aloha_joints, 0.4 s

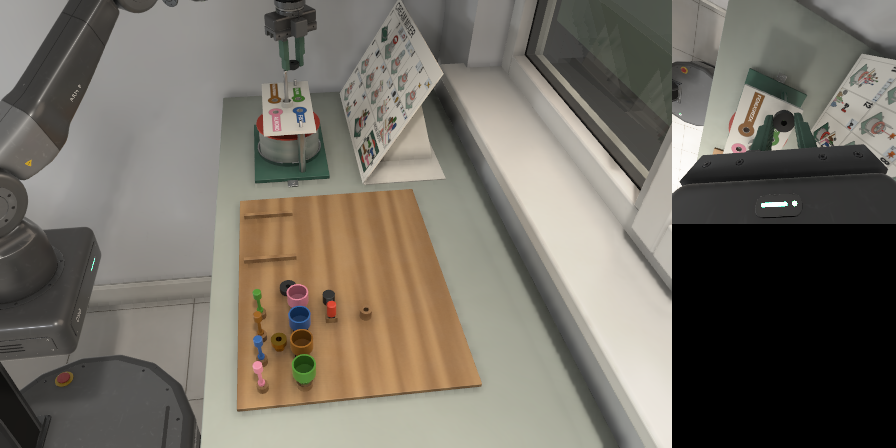R joints -47 63 27 0 90 -72, 598 488 183, 0 0 -100, 87 49 0, 28. Torso joints 458. Base. Camera 541 -761 773, 10 74 -66, 99 -12 0
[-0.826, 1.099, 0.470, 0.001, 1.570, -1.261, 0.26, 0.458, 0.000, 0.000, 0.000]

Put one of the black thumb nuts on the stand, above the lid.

[-0.818, 1.105, 0.516, 0.001, 1.518, -1.269, 0.00, 0.458, 0.000, 0.000, 0.000]
